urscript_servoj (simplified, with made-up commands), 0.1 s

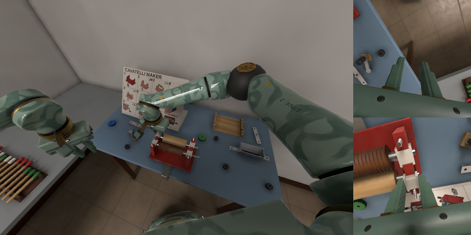R joints 97 5 -111 85 -121 83 -90, 481 10 113, 13 -4 -99, 51 86 3, 23. L joints 122 57 -126 125 -111 83 -122, 392 260 196, 1 -1 -100, -32 95 -1, 28. Torso joints 333. Base. Camera 144 -15 588, 66 -13 -74, -19 -98 0
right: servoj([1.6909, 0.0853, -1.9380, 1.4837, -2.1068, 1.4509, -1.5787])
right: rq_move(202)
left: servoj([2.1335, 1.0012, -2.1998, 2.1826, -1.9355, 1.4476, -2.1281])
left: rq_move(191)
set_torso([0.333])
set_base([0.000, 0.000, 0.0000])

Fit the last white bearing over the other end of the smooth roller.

right: servoj([1.6974, 0.0520, -1.9667, 1.4685, -2.1319, 1.4670, -1.5602])
right: rq_move(253)
left: servoj([2.1330, 0.9999, -2.1994, 2.1806, -1.9344, 1.4475, -2.1292])
set_base([0.000, 0.000, 0.0001])
